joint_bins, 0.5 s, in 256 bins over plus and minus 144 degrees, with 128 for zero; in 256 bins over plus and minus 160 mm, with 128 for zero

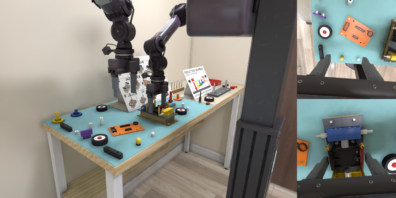R joints 78 7 -122 99 -59 -16 1, 321 -2 56, -1 -1 -100, -2 -100 1, 85. L joints 99 61 -123 135 -68 -15 -20, 301 221 181, 0 0 -100, -1 -100 0, 73. Torso joints 855. Base. Camera -202 695 364, 61 -74 -29, -77 -64 1

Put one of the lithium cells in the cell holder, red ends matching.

131 130 131 132 125 129 131 197 128 128 128 128 128 128 128 169 128 128 128 128
